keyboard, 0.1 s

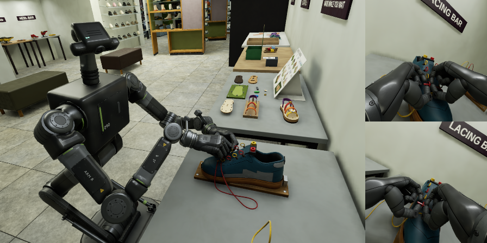R 133 514 666, 56 83 4, 80 -52 -30, 0, tips 18 38 106, 19 52 108, 7 45 63, -10 42 56, -22 41 51. L 135 515 677, -10 35 -93, -91 34 23, 4, tips 18 -33 106, 18 -61 108, 6 -43 73, -10 -39 64, -21 -39 59. Base. Camera 607, -3 47 88, 100 6 0

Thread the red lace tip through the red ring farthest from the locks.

L> x1 thumb 0 -1 0
